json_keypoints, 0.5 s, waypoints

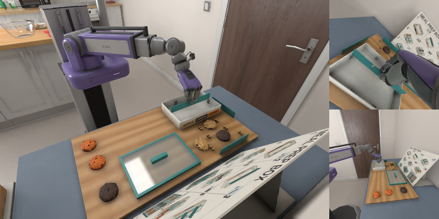R 627 253 81, 0 -1 -100, 100 -3 0, 0, tips 15 41 122, 23 55 121, 5 54 123, -8 29 64, -17 31 56. Base. Camera 1037 -203 511, -62 47 -63, 60 80 0
{"arm": {"points": [626.6, 254.3, 200.6, 617.0, 253.6, 80.6, 636.9, 253.0, 80.6], "thumb": [14.6, 41.2, 122.5], "index": [23.0, 55.0, 121.2], "middle": [5.3, 53.6, 123.4], "ring": [-7.6, 28.9, 63.7], "little": [-17.1, 31.3, 56.4]}, "base": [0.0, 0.0, 0.000]}

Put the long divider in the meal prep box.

{"arm": {"points": [626.6, 256.0, 193.8, 616.8, 254.3, 73.8, 636.8, 253.6, 73.8], "thumb": [15.0, 57.2, 115.5], "index": [22.0, 49.0, 119.2], "middle": [5.5, 44.6, 119.5], "ring": [-7.8, 29.2, 62.6], "little": [-16.6, 31.3, 57.1]}}
